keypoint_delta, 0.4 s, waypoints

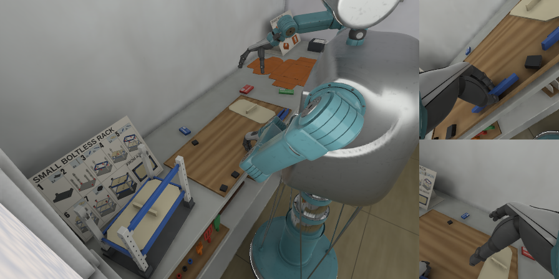R 163 481 1049, -25 92 -31, -80 -2 61, 96, tips 15 -12 123, 21 106 124, 4 106 125. L 160 808 845, 0 100 0, 81 0 -59, 11, tips 15 -32 125, 22 -58 125, 5 -58 125. Base. Camera 835, -4 65 76, 100 6 0

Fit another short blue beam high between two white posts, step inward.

R500500500t500500500 L499488500491501506508501493t500487495i499506499m500504498 B500499500
